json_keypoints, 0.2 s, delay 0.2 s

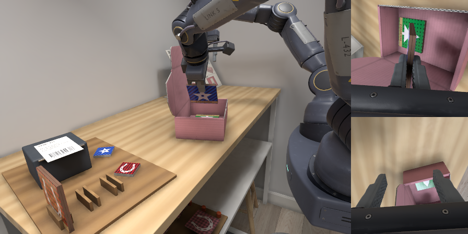R 529 -269 221, -3 20 -98, -100 2 3, 70. L 445 41 164, 9 -61 -78, -10 78 -62, 8. Base. Camera 227 693 303, 42 -85 -33, -91 -42 -6
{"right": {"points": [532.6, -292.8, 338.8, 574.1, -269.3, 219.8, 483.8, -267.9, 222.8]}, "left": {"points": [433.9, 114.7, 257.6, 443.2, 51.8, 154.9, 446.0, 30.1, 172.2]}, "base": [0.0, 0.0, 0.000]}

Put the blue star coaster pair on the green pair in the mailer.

{"right": {"points": [532.8, -293.2, 338.6, 574.2, -269.6, 219.6, 483.9, -268.2, 222.7]}, "left": {"points": [446.2, 38.0, 199.2, 458.1, -33.6, 103.1, 460.7, -48.3, 116.5]}, "base": [0.1, 0.0, 0.000]}
